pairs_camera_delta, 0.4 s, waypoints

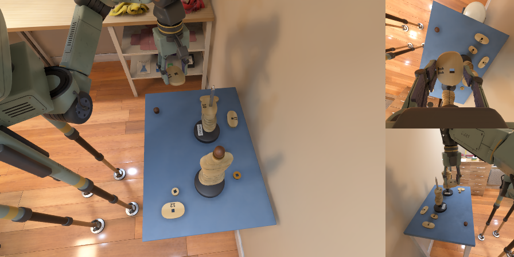R -58 -180 608, -1 51 86, 90 -37 23, 57. Base. Camera 1518, 1 -51 -86

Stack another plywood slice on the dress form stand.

position x=+62 y=+14 z=-44 rotation rx=-0.1 ry=+7.3 rz=+12.7 grip=-6
